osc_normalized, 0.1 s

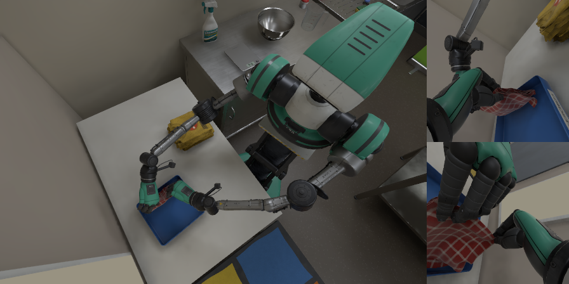R 696 -241 978, 51 -2 -86, 38 90 21, 0, tips 8 40 125, 18 49 125, 3 53 128, -13 47 121, -27 49 109. L 575 -218 961, 35 -41 -84, 5 90 -42, 0, tips 14 -41 125, 19 -54 127, 3 -51 127, -13 -48 122, -28 -49 109. Base. Camera 639 19 1916, -35 -26 -90, -68 74 5

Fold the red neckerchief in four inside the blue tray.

[0.006, 0.033, -0.021, 0.000, 0.000, 0.000, 1.00, 0.000, 0.000, 0.000, 0.000, 0.000, 0.000, 0.000, 0.000, 0.000, 0.000, 0.000, 0.000, 0.000, 0.000, 0.000, 0.006, 0.028, -0.014, 0.000, 0.000, 0.000, 1.00, 0.000, 0.000, 0.000, 0.000, 0.000, 0.000, 0.000, 0.000, 0.000, 0.000, 0.000, 0.000, 0.000, 0.000, 0.000, 0.000, 0.000, 0.000]
